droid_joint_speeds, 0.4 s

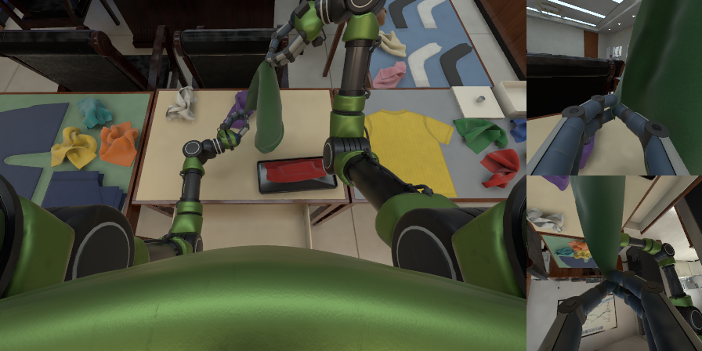R joints -1 38 100 58 -98 -153, 581 -23 1227, -37 73 -58, -90 -44 3, 0, tips 0 -5 146, 12 3 148, -12 3 147. L joints 4 -2 87 91 -71 -6, 605 77 951, 88 -47 -1, -47 -88 -1, 0, tips 0 4 146, 12 -5 148, -12 -5 147. Torso joints 659. Base. Head 0 69. Camera 91 0 1638, 36 0 -93, 0 -100 0

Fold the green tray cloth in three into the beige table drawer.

[0.13, -0.18, 0.52, -0.38, -0.04, 0.19, 1.00, 0.000, 0.000, 0.000, 0.000, 0.000, 0.000, 0.000, 0.000, 0.000, 0.01, -0.14, 0.55, -0.62, 0.01, 0.38, 1.00, 0.000, 0.000, 0.000, 0.000, 0.000, 0.000, 0.000, 0.000, 0.000, 0.000, 0.000, 0.000, 0.000, 0.00, 0.00]
